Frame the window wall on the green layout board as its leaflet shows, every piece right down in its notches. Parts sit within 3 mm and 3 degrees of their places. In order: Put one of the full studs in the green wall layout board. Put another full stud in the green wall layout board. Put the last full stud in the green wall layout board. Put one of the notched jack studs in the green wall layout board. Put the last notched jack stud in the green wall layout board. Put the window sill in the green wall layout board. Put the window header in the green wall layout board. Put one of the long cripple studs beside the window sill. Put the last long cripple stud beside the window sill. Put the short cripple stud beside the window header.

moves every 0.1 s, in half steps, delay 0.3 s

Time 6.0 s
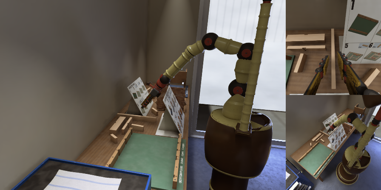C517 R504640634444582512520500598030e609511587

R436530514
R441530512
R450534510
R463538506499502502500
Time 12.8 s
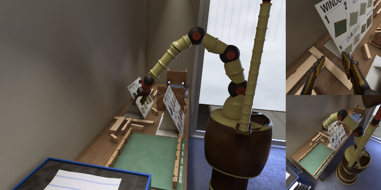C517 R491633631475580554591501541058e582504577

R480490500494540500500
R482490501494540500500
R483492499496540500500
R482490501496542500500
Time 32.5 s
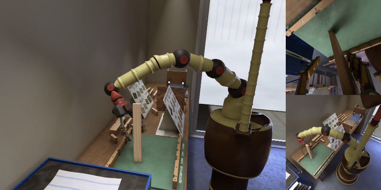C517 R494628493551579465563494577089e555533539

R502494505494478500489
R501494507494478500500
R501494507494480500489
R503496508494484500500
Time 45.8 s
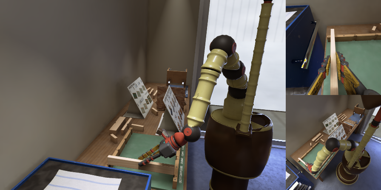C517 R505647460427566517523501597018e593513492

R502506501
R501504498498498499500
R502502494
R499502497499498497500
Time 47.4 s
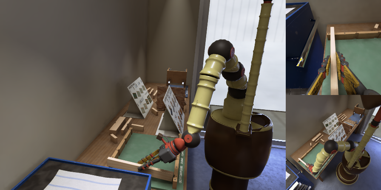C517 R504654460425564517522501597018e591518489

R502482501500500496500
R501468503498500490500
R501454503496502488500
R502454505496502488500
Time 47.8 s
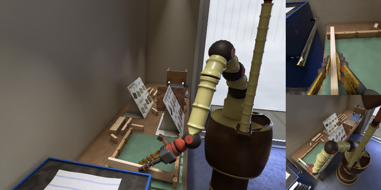C517 R505654460426565517523501597018e591518489

R504462502
R502474501498500495500
R502486501
hold
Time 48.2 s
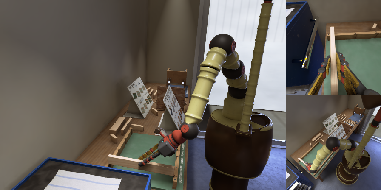C517 R504646460431571516523501597018e593512494

hold
hold
R504500502
R506506502
R506510502501502498500
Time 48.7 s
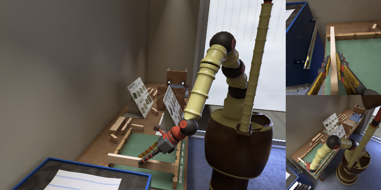C517 R504644460432572515523501597018e594509496

R504508502
R504506502
R506508502
R506508502
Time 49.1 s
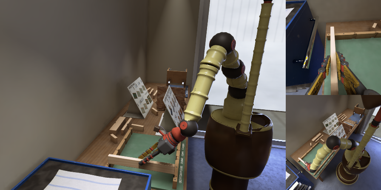C517 R505646460433572516524501597018e593510495

R504508502
R504506502
R502506501
R502504496499498497500
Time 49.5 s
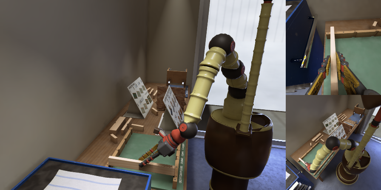C517 R505648460433573516524501597018e592512494

R498504495
R495506496
R493500501500502500500
R497498501500502504500
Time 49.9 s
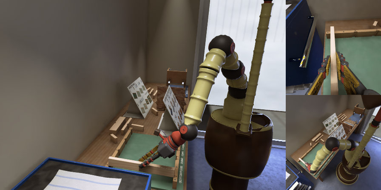C517 R505650460433573516523500597018e591513494

R499500502
R500502504500500506500
R502504510500498504500
R504504510500498504500
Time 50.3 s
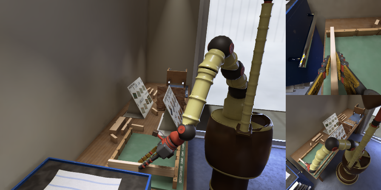C517 R504651460434574516524500597018e591514493

R503502508
R503504503
R504506500502502501500
R504504500
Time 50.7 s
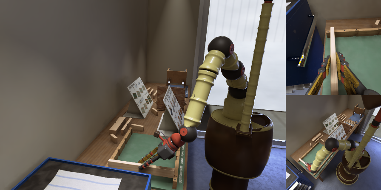C517 R505652460432572515523501597018e591514493

hold
R504496502
hold
hold
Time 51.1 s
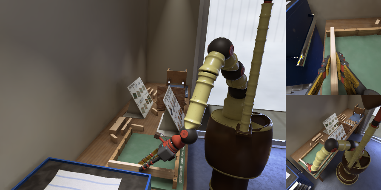C517 R505654460432571516523501597018e591516492

R504510502501502503500
R504522502
R504532502501502503500
R502528501
R504520502
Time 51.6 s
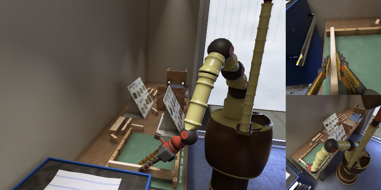C517 R505655460431571516524500597018e590517491

R504510502500500500512
hold
R504504502500500500500
hold
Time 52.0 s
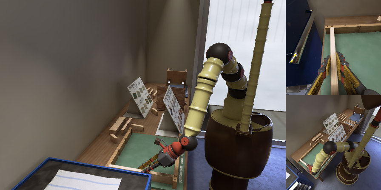C517 R505661460431570517524500597018e589521489

hold
hold
hold
hold
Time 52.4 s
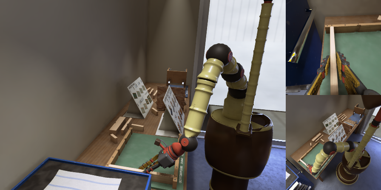C517 R505662460431570517524500597030e588522488

hold
hold
R502470501500500500504
R503444503
R502420510499494502500
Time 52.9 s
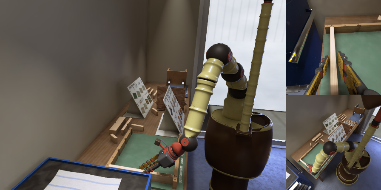C517 R505662460431570517524500597030e588522488

R503418523500486500500
R492418540499474497500
R482426558500466494500
R473440569501462492500
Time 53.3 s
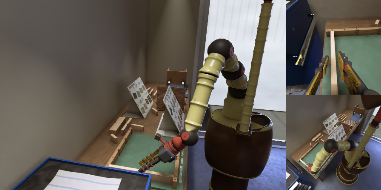C517 R505651461430570515521500598034e592512495

R466448570500462489500
R464456570502464486500
R466460566503466482500
R477470551502474486500
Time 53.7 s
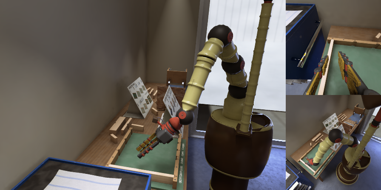C517 R501638471431572500501500600034e593501509

R485478535501482492500
R491488527502488494500
R492488525502488494500
R490490528502488494500
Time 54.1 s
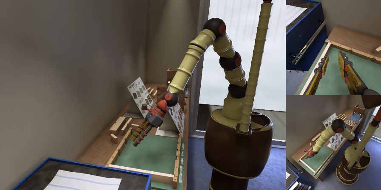C517 R494631483440579486477500597034e592493525

R490488528500488496500
R485482535498484499500
R481478544499478502500
R481476551498476504500
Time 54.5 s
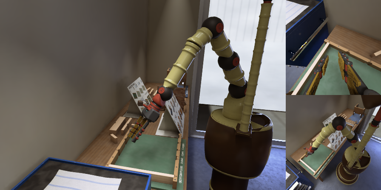C517 R491629488445581482469500595034e591492530

R482478558496474505500
R479474565494470510500
R476472572492466514500
R478470578489464515500
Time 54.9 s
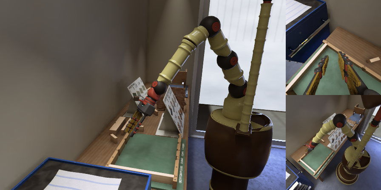C517 R486624497448581473454501589034e589490540

R482470579490464513500
R489470584491462511500
R493470588492460510500
R500472593491460505500
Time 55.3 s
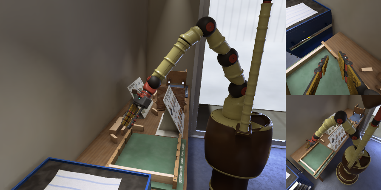C517 R481620510449575458437501578034e588491550

R504474595494460504500
R510480595495460502500
R513488592496462500500
R514500586496464500500
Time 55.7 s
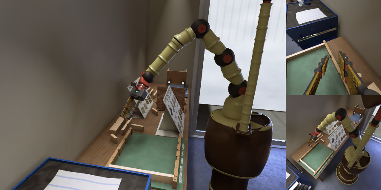C517 R478614530460568439416500555034e582494568

R511510567498470499500
R509520541500476500500
R506518518500486500500
hold
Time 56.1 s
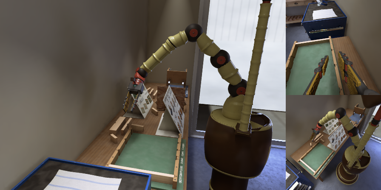C517 R480612548477566429405500531034e576502579

hold
hold
hold
hold
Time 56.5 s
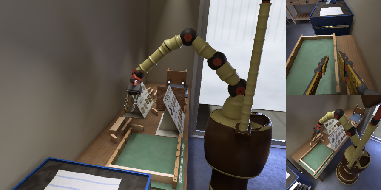C517 R480616552483566427403500523034e573505581

B501498500
B502494500
B503489500
B504485500
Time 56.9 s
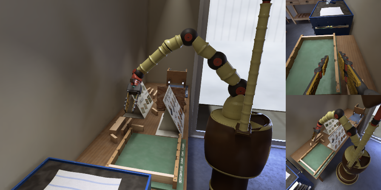C517 R480616552483566427403500523034e573505581

B506481500
B508476500
B509471500
B510467500
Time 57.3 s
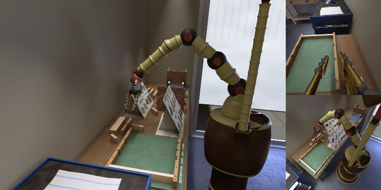C517 R481616557483566427403500523034e575505588

B511463499
B512459499
B514456500
B515452500
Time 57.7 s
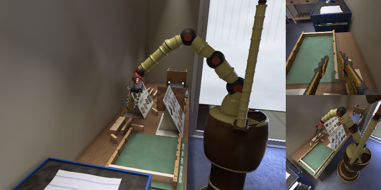C517 R483616569483566427403500523034e577505601

B516448499
B517444499
B518442500
B519439500
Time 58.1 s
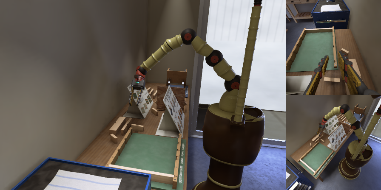C517 R486616585483566427403500523034e580505615

B519436499
B520433499
B521431499
B522429500
